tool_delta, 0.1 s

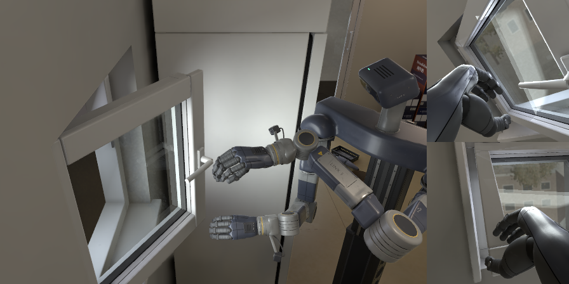R 16 850 836, -76 48 44, -65 -48 -59, 37, tips 15 21 124, 21 73 125, 4 73 125, -13 74 122, -28 75 109. L 28 559 765, -65 76 -8, 73 64 24, 37, tips 15 -21 124, 21 -73 125, 4 -73 125, -12 -74 122, -28 -76 109. Camera 2081, 0 51 86, 100 0 0

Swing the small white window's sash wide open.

R533470529503498492499t500500500i500500500m500500500r500500500l500500500 L523488520516506510499t500500500i500501500m500500500r500499500l500500500
